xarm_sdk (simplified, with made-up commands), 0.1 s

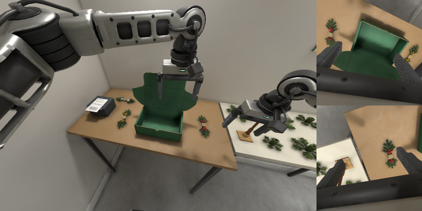R 388 -303 158, 9 9 -99, 19 97 11, 110. L 437 -46 269, 0 0 -100, 0 100 0, 110. Base. Head 3 42. Camera 124 5 500, 74 4 -67, 6 -100 0
right.set_servo_cartesian([388.1, -303.5, 158.4, 173.6, 4.3, 168.3])
right.set_gripper_position(850)
left.set_servo_cartesian([437.1, -46.0, 268.9, 180.0, 0.0, -180.0])
left.set_gripper_position(850)
base.move(0.0, 0.0, 0.0)
head.move(3.3, 41.9)

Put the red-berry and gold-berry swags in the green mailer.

right.set_servo_cartesian([401.1, -274.3, 145.4, 175.0, 6.7, 169.4])
left.set_servo_cartesian([437.1, -45.9, 268.4, 180.0, 0.0, -180.0])
